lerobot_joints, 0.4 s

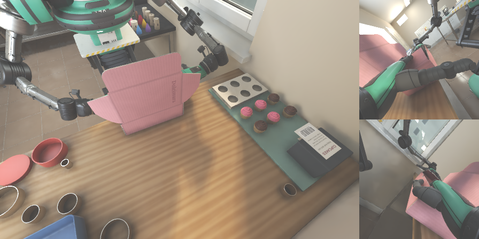R joints 8 41 -27 108 105 -57 -80, 355 -48 862, 7 56 -83, 0 83 56, 0, tips 49 81 74, 19 30 87, 5 32 84, -9 28 86, -40 123 85. L joints 19 44 -18 94 109 -81 -80, 411 172 896, -2 -45 -89, 5 89 -45, 96, tips 120 -1 48, 27 -144 97, 5 -156 98, -17 -145 98, -39 -123 85. Torso joints 294. Base. Camera 864 -83 1397, -51 29 -81, 50 87 0
{"right_j1.pos": 7.7, "right_j2.pos": 41.1, "right_j3.pos": -27.0, "right_j4.pos": 108.0, "right_j5.pos": 105.1, "right_j6.pos": -57.1, "right_j7.pos": -80.4, "right_grip.pos": 0, "right_thumb_x.pos": 49.0, "right_thumb_y.pos": 81.3, "right_thumb_z.pos": 74.5, "right_index_x.pos": 19.5, "right_index_y.pos": 29.9, "right_index_z.pos": 86.8, "right_middle_x.pos": 5.4, "right_middle_y.pos": 31.9, "right_middle_z.pos": 84.3, "right_ring_x.pos": -8.9, "right_ring_y.pos": 27.6, "right_ring_z.pos": 86.4, "right_little_x.pos": -40.0, "right_little_y.pos": 122.8, "right_little_z.pos": 84.9, "left_j1.pos": 19.4, "left_j2.pos": 44.2, "left_j3.pos": -17.9, "left_j4.pos": 93.7, "left_j5.pos": 108.9, "left_j6.pos": -81.0, "left_j7.pos": -80.0, "left_grip.pos": 100, "left_thumb_x.pos": 120.0, "left_thumb_y.pos": -0.8, "left_thumb_z.pos": 48.5, "left_index_x.pos": 26.5, "left_index_y.pos": -143.6, "left_index_z.pos": 97.1, "left_middle_x.pos": 4.7, "left_middle_y.pos": -155.7, "left_middle_z.pos": 98.4, "left_ring_x.pos": -17.5, "left_ring_y.pos": -144.6, "left_ring_z.pos": 97.7, "left_little_x.pos": -38.5, "left_little_y.pos": -123.4, "left_little_z.pos": 85.0, "t1.pos": 294.2, "forward.pos": 0.0, "left.pos": 0.0, "turn_left.pos": 0.0}

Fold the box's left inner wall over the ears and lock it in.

{"right_j1.pos": 7.6, "right_j2.pos": 39.6, "right_j3.pos": -27.3, "right_j4.pos": 104.7, "right_j5.pos": 106.5, "right_j6.pos": -58.5, "right_j7.pos": -83.2, "right_grip.pos": 0, "right_thumb_x.pos": 48.7, "right_thumb_y.pos": 81.7, "right_thumb_z.pos": 74.3, "right_index_x.pos": 19.3, "right_index_y.pos": 28.4, "right_index_z.pos": 84.9, "right_middle_x.pos": 5.3, "right_middle_y.pos": 30.0, "right_middle_z.pos": 81.9, "right_ring_x.pos": -8.7, "right_ring_y.pos": 25.9, "right_ring_z.pos": 83.6, "right_little_x.pos": -39.4, "right_little_y.pos": 122.8, "right_little_z.pos": 85.0, "left_j1.pos": 23.6, "left_j2.pos": 37.0, "left_j3.pos": -22.9, "left_j4.pos": 87.1, "left_j5.pos": 109.3, "left_j6.pos": -80.7, "left_j7.pos": -83.2, "left_grip.pos": 100, "left_thumb_x.pos": 119.6, "left_thumb_y.pos": -0.2, "left_thumb_z.pos": 49.3, "left_index_x.pos": 27.1, "left_index_y.pos": -144.8, "left_index_z.pos": 95.6, "left_middle_x.pos": 3.5, "left_middle_y.pos": -147.1, "left_middle_z.pos": 109.6, "left_ring_x.pos": -18.5, "left_ring_y.pos": -143.6, "left_ring_z.pos": 98.7, "left_little_x.pos": -37.9, "left_little_y.pos": -123.4, "left_little_z.pos": 84.5, "t1.pos": 293.7, "forward.pos": 0.1, "left.pos": -0.1, "turn_left.pos": 0.0}
